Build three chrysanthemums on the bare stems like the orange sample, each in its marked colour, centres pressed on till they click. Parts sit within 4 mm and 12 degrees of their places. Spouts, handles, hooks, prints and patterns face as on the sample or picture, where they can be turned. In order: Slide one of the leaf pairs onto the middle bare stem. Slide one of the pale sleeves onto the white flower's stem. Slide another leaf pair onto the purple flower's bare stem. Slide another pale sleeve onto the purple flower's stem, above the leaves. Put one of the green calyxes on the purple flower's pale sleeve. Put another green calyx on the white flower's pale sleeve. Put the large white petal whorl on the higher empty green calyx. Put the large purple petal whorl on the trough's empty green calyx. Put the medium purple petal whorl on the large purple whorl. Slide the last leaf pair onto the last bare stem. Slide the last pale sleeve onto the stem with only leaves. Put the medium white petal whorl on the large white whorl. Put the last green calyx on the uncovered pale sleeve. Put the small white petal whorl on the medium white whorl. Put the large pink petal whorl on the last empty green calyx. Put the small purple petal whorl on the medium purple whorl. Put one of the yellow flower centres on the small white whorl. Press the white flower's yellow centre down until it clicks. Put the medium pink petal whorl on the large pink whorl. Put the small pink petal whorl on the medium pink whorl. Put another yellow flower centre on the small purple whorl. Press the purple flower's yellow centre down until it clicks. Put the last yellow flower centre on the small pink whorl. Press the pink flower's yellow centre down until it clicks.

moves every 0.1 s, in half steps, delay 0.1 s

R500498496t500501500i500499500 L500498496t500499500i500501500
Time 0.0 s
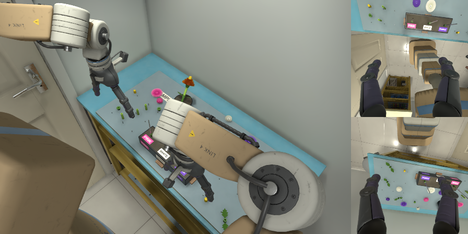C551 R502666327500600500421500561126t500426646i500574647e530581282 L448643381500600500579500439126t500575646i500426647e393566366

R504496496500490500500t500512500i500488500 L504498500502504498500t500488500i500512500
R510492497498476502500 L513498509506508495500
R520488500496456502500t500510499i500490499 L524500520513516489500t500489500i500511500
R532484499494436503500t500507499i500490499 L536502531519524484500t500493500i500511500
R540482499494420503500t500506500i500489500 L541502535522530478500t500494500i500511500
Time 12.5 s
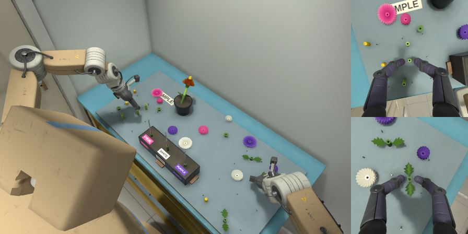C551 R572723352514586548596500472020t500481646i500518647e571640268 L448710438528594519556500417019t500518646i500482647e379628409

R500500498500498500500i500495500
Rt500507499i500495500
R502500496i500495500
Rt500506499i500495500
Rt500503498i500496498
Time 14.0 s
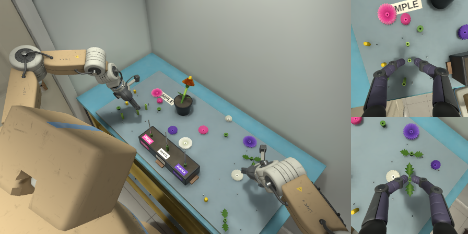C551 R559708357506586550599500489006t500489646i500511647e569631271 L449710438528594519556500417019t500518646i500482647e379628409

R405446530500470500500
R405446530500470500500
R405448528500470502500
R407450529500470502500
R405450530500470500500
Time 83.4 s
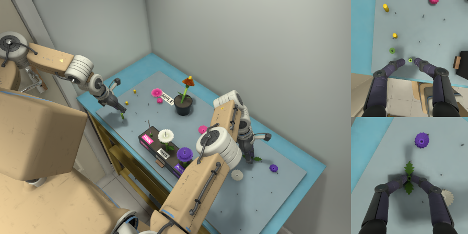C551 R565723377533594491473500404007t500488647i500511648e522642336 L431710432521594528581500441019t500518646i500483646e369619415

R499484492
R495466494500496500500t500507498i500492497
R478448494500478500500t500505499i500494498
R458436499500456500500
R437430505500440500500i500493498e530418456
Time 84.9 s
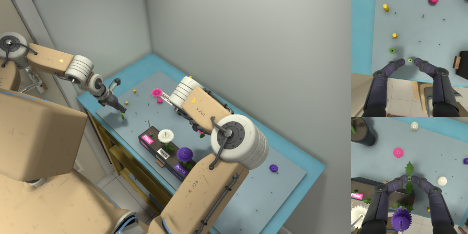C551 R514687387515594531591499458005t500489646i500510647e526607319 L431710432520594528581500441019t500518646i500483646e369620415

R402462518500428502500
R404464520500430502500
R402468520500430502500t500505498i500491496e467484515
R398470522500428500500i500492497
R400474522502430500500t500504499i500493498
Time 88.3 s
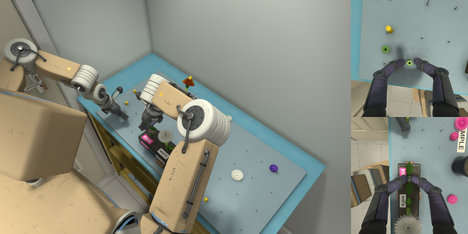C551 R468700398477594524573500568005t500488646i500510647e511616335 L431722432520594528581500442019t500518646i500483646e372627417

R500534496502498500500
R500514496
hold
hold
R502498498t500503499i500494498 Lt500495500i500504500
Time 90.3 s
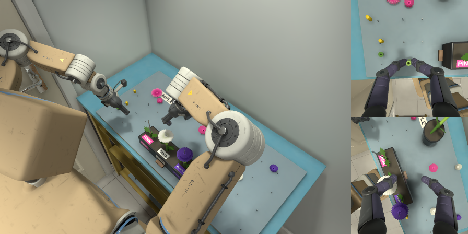C551 R502682391488594532594500533054t500464646i500535647e527605316 L442701422526594522566500425005t500510646i500489646e374613412

R600524458500528498500 L557430442500534500500
R594530454500530498500 L559432443500534500500
R587536445500530500500 L559436443500532500500
R581538440500528500500 L557438442498532500500
R576542434500528500500 L555444446498530500500
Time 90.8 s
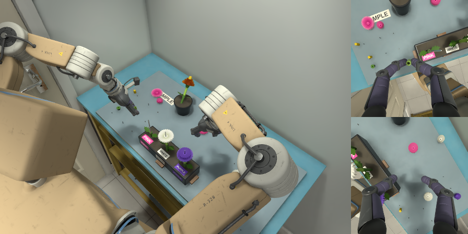C551 R526690379497594534600501508054t500464646i500535647e540611303 L457685408531594514541500409005t500510646i500489646e383604404

R572546432500530498500 L550454452500526500500
R568552433498530498500e530528450 L539472459500522498500
R561556437498528500500e528536456 L529488468500516498500
R553556446500526500500e530550458 L516500481498510498500
R544554457500522498500e525550470 L504506494
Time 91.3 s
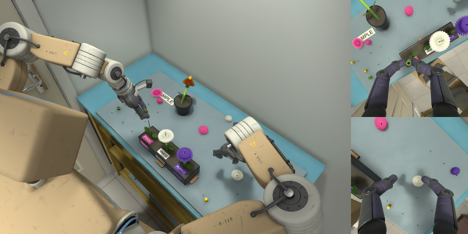C551 R542703364504594534599501485054t500464646i500535647e548618291 L467679399533594509525500403005t500510646i500489646e389602399

R533552471500520498500
R520544482498514500500
R507528493500508500500e508530501
R500516498e506524502 L496498498
R498506498e502512504
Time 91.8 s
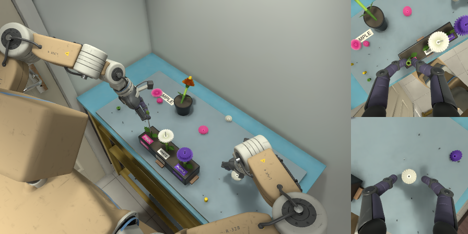C551 R549715359509594533596501472054t500464646i500535647e552628286 L467680399534594508524499403005t500510646i500489646e390603399

Re500504506
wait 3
R498496500
L496498500
L494498502
hold
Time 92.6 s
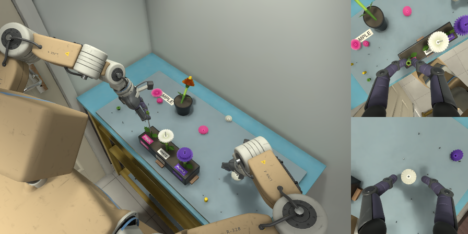C551 R549715359509594533596500472054t500464646i500535647e552629286 L467680398534594508524499403005t500510646i500489646e390603400

hold
hold
R496510500 L496504500502500500500
R496522500 L494512500
R496528500 L494514500
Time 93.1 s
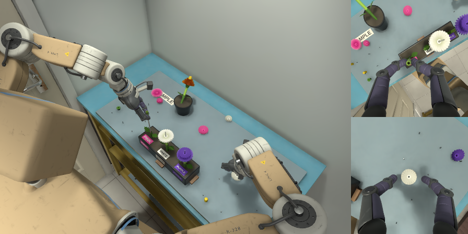C551 R549718359509594533596500472054t500464646i500535647e553631287 L467681399533594508524500403005t500510646i500489646e390603400

R496524500 L496512500
R496518500 L496514498
R498512500 L496516498
L498520500
L498528500
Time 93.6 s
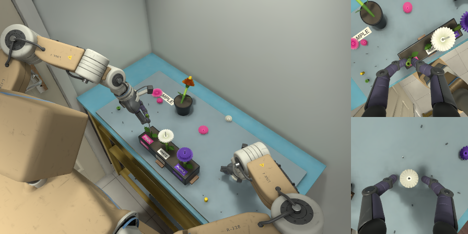C551 R549723359509594533596500472054t500464646i500535647e553633288 L467686399534594508524500403005t500510646i500489646e390605401

L496540500
L496548500
L496552500500500500500
L496550500
L496538500
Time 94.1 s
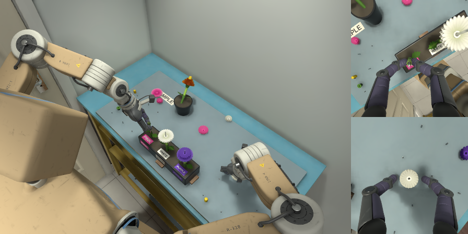C551 R549723359509594533596500472054t500464646i500535647e553633288 L467698399533594508524500403005t500511646i500489646e393612404

L496526500
R496496498 L496512500
hold
hold
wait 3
R494496502
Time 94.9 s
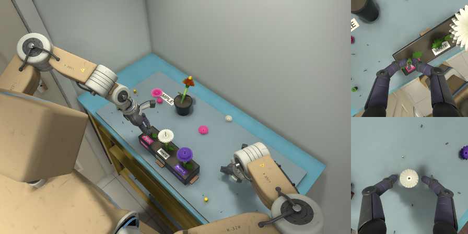C551 R549723359509594533596500472054t500464646i500535647e553633288 L467702399533594508524500403005t500511646i500489646e394615405

hold
hold
hold
Rt500505500i500495500 Lt500496499i500504499
R498496500500498500500 L496498500500498500500t500499500i500501500
Rt500506500i500495500 Lt500502500i500498500
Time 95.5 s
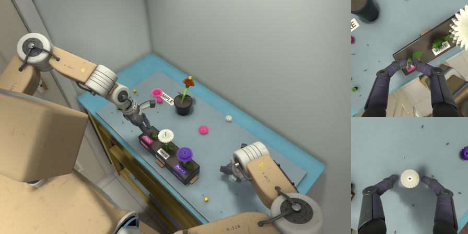C551 R549723359509594533596500473048t500468646i500532647e553633288 L467702399533594508525500403006t500511646i500489646e394615405

Rt500506500i500494500 L498494500t500504500i500496500
Rt500506500i500494500 L498482498t500508499i500492500
Rt500503500i500498500 L498464498t500510499i500491500
Rt500504499i500494499 L496442498500498500500t500507500i500493500
R496496498t500506498i500490497 L496424500500496500500
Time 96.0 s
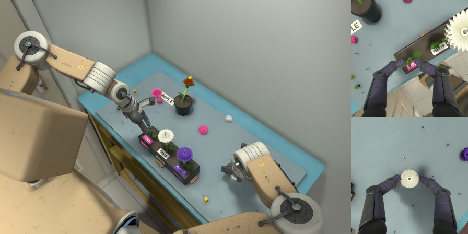C551 R549722359509594533596501473040t500472647i500529647e553633288 L467695399533594509526500403025t500522646i500480646e393611404

R496482498 L494408502500494500500i500498500
R496464500t500507498i500489497 L492398505500492500500e480446470
R490442503i500490498 L485394511500492500500e477446468
R479428506 L478398518500492500500
R461420513 L467410535500490500500
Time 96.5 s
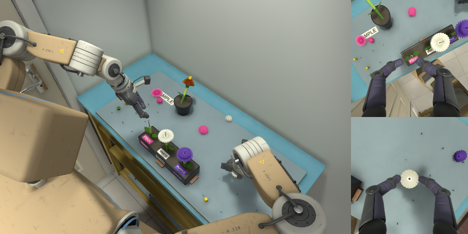C551 R547712360509594534596501473038t500473646i500528647e552628287 L464671401533594511532500405028t500523646i500479646e386598397

R444418518 L454426548500490500500
R432422523 L441464561500492500500
R424426526 L434496571500492502500
R417434527498500500500e462446551 L434528573500492502500
R417440527 L438548567500490500500
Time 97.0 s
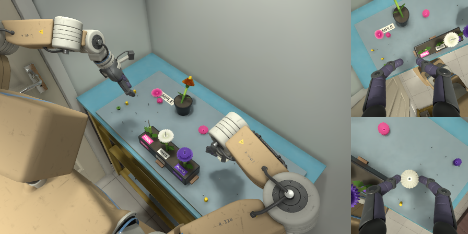C551 R530694366509594533596500473038t500473646i500528647e546616295 L450664417531594513539500408028t500523646i500478646e373596400

R414444527 L441562561500490500500
R412450527 L445566556502492500500
R409452529500500500500 L450572552502492500500
R409454529 L452576550500490500500
R405458530e434462551 L454580548500490500500
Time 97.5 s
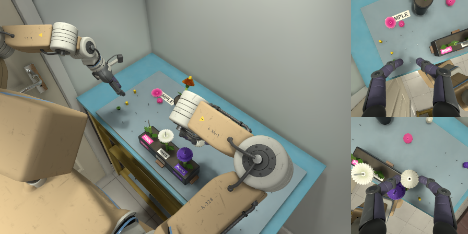C551 R508681373510594533596500473038t500473646i500528647e532604309 L437682433530594515547500412028t500523646i500478646e363607409

R407464529e424456542 L456580545502492500500
R415472527e427462538 L461582541502492500500
R424478524 L463584539500490500500
R438490519 L469578534500492500500
R455502512 L476570526502492500500
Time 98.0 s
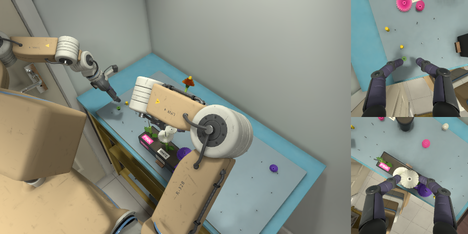C551 R487675381510594532596499473038t500473646i500528647e515596318 L427704444529594517553499415028t500523646i500478646e357619415

R475508506 L483560517502494500500
R492508499 L491544507502496498500
R500506496 L496530502
L498516498
hold
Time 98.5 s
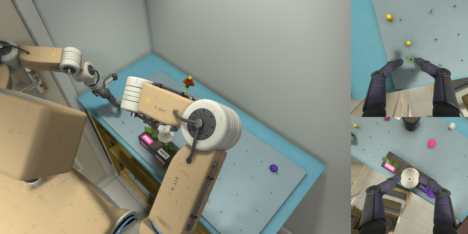C551 R483677382509594533596500473038t500473646i500528647e513597321 L424715447529594519556500417028t500523646i500478646e357626417

L500500496
hold
R500498496500502500500
hold
hold
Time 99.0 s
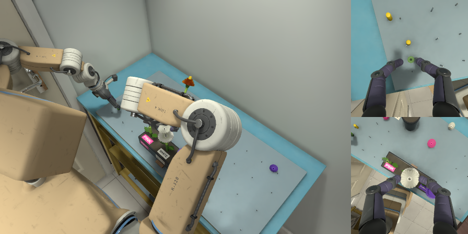C551 R483677382510594532596500472038t500473646i500528647e513597321 L424716447529594519556500417028t500523646i500478646e356627417

hold
hold
R502498496 L502494496
R504498494 L504494496
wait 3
R502504498 L502508494
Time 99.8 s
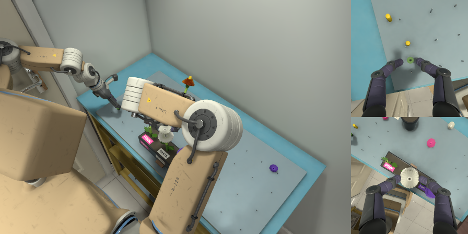C551 R484677381510594532596500472038t500473646i500528647e513597321 L424716447529594519556500417028t500523646i500478646e357626417

R502510496 L503520492e514510503
R502512496 L504526494e516512503
R502512496 L502524496
R500512496 L500518496
R500514496 L500510496
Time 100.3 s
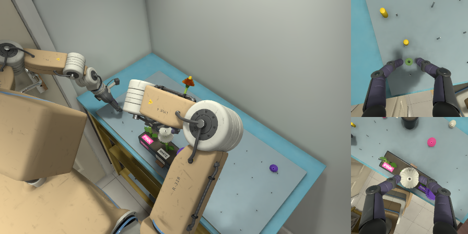C551 R484681381510594532596500472038t500473646i500528647e514599322 L425722446528594519556500417028t500523646i500478646e359629418

R502516496 L500502498
R502516496
R500514496
R500510496
hold
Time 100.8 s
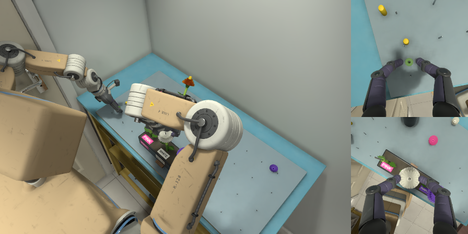C551 R484684381510594532596500472038t500473646i500528647e514601323 L425723446529594519556500417028t500523646i500478646e359630418

hold
hold
R502498498500498500500t500503499i500495499 L500498496500498500500t500494500i500504500
Rt500499500i500499500 L500498496500496500500
R500498496502498500500t500498500i500502500 Lt500494500i500504500
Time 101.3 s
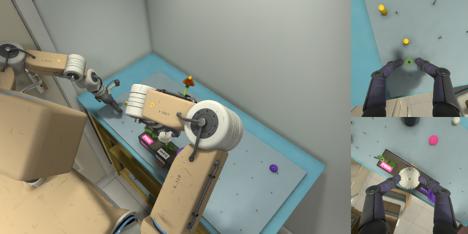C551 R484685381509594532596500473040t500471646i500528647e515601323 L425723446528594519557500418021t500519646i500481646e359630418

R500496496t500497500i500505500 Lt500494500i500504501
R500482498t500493500i500509500 Lt500494500i500504501
R504470500t500493500i500507500 L500496498t500494500i500505500
R527474514504500498500t500496500i500504500 Lt500497498i500504498
R552490530506500498500 L500496498t500495497i500509496
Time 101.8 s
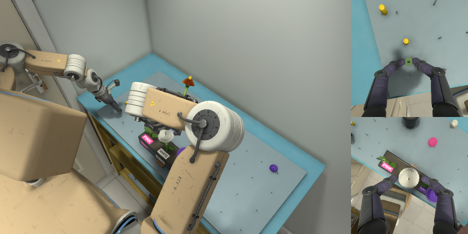C551 R486681383510594534596500474055t500464646i500536647e515600321 L425723446528594519557500418014t500514647i500483648e359630418

R572510546510500499500 L502482498t500496498i500507497
R582522551512500497500 L504464496t500497499i500505498
R584528551512500495500 L511444485500504500500
R582530551512500495500e528534504 L518432473500510500500
R580534551514502497500e526538506 L533426459500512502500
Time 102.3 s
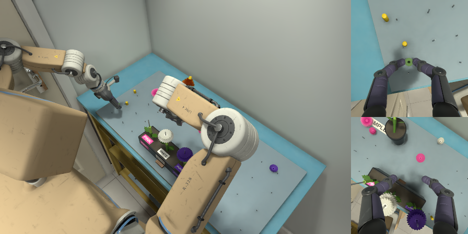C551 R506687396512590542596500474055t500464646i500536647e523608322 L427713444529594519554500416014t500514646i500484647e358624417

R582536551514502497500 L547426446500514502500
R584540553514500495500 L558428434500514500500
R582538551514500495500 L558432432500514500500
R578540551514500497500 L558438430500514500500
R578540551514500497500 L560442431500514500500
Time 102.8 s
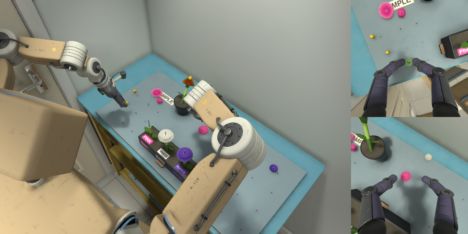C551 R527697411514585551596500473055t500464646i500536647e529619324 L441696428531594515544500410014t500514646i500484646e367613412

R578544551514500495500 L560446427498514500500
R574544548514500495500 L562448429498514500500e557466471
R568544546512500495500 L562450427500516500500e561468467
R557542537510500497500 L562456427500516500500e559472465
R542538530510502497500 L558462428500514500500
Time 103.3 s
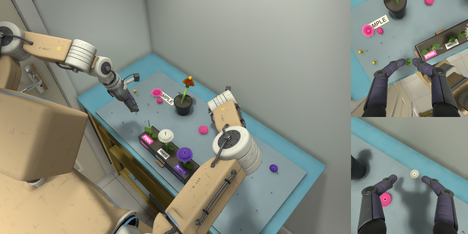C551 R546709423517579559596500473055t500464646i500536647e529634329 L457683410532594511532500405014t500514646i500484646e381604404

R527534518508502497500 L551470438498512500500
R511524509506500498500 L540484451498508500500
R502514502 L531496462500506498500
R496504500 L516504477500504498500
L505508490
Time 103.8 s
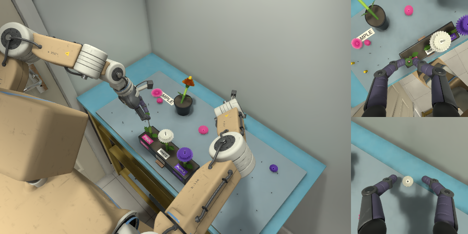C551 R550715426517577562596500473055t500464646i500536647e529640331 L468680398533594509525500403014t500514646i500484646e391602399

hold
hold
hold
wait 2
L496498500
R496496498 L494500500
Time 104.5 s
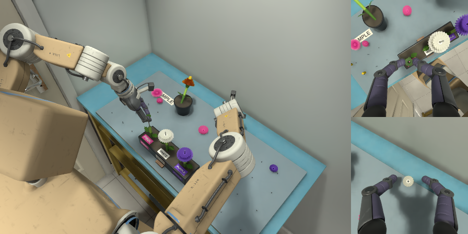C551 R550715426518577562596500473055t500464646i500536647e529640331 L468681398533594508524500403014t500514646i500484646e391603399

R494496498
hold
hold
hold
R496506498t500505500i500495500 L496504500
R494514498 L494510498
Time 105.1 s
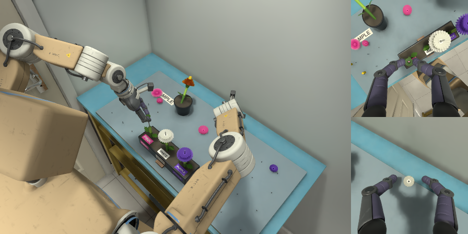C551 R550716426518577562596500472054t500465646i500535647e528641331 L467682398533594508524500403014t500514646i500484646e390603400

R494520498t500505500i500495500 L496514498
R494520498i500497499 L496512498
R496520498t500505499i500492498 L496512498
R496516498t500503499i500496499 L496512500
R498510498t500505499i500493499 L498520500
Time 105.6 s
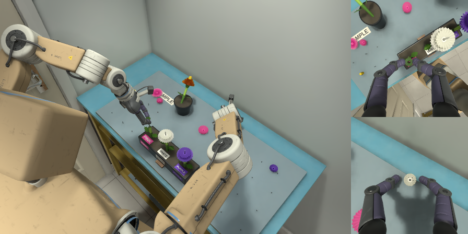C551 R549721426517577562596500473038t500472646i500527646e528645332 L467686398533594508524500403014t500514646i500484646e391605401

R498504496t500499500i500502501 L498528498
R498502496t500498501 L498534498
L498532498
L498524498
L496514498
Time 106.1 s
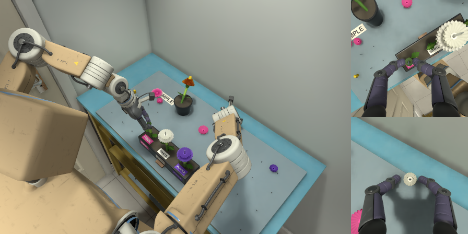C551 R549723426517577562596500473040t500471646i500528647e527645332 L467694398533594508524500403014t500514646i500484646e393610403

L496506498
hold
hold
Rt500506500i500495500 Lt500497499i500504499
R496496498500498500500 L498498500500498500500t500499500i500501500
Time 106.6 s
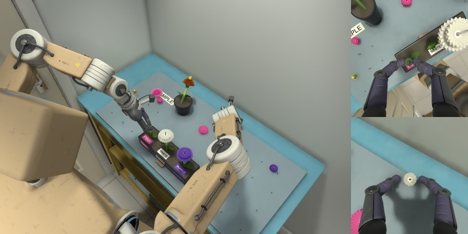C551 R549723426518577562596500473039t500472646i500527647e527645332 L467695398533594508524500403014t500514646i500484646e393610403

Rt500506500i500495500 Lt500501500i500499500
Rt500506500i500495500 L498496498t500503500i500497500
R498496496t500506500i500495500 L498482498t500505500i500495500
Rt500501500i500499500 L498464500500498500500t500517500i500484500
Rt500503498i500494498 L497442508502490496500t500525500i500476500
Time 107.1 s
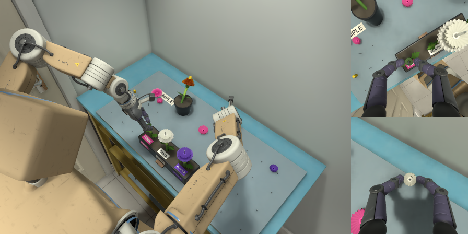C551 R549723426517577562596500473027t500480647i500523647e528645332 L467693398533594508525500403022t500519646i500480647e393610403

R496494498t500505498i500491497 L496430520503480492500i500481500
R496480498t500506498 L496438550503474490500
R494464496t500506498 L497458580505472488500
R479450484 L500488598507470489500
R458440470 L499512604507470489500
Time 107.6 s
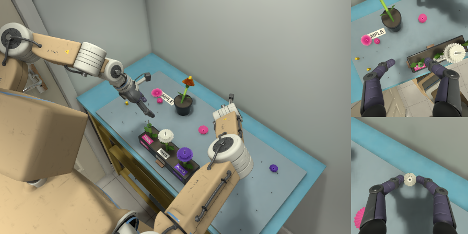C551 R548717425517577562596500473025t500480646i500522646e529640330 L467680414538591519546500411066t500542646i500459647e387605403

R439434457i500491498 L500528600507470491500
R428432448 L498538596507470491500
R422434445 L498546594509468489500
R420440443 L498550592511470489500
R416440443 L498556592511470491500
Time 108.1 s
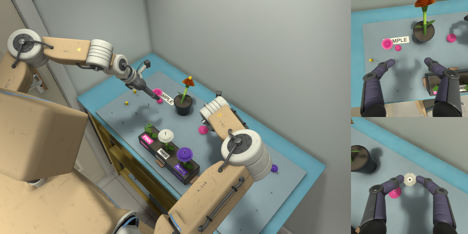C551 R530701413517576563596500473025t500480646i500522647e534624321 L467690440538586535568500427067t500542646i500459647e388615408

R418442443 L501558586511470491500
R418444443e476444494 L501562584511470491500
R418446443498502500500 L501562580511472491500
R416446443 L500560570511474493500
R416448443 L501556558510476495500
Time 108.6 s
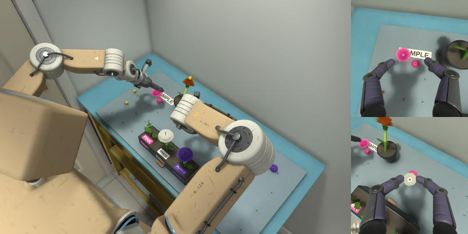C551 R510687399518576562596500473025t500480646i500522647e529610318 L468706462532580550584500446067t500542646i500459647e396630410

R417450441 L503548542510480495500
R416454443 L502540526508486497500
R420458445 L499530510504492498500
R428466452 L498518502
R443480459e454468498 L498506498
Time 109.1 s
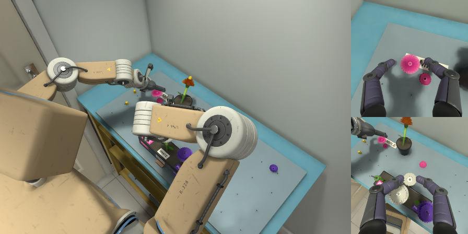C551 R490676385518576562596500473025t500480646i500522647e517597317 L468716469528577557590500456067t500542646i500459647e402640408

R454492468
R474502480
R489506491
hold
R500502498
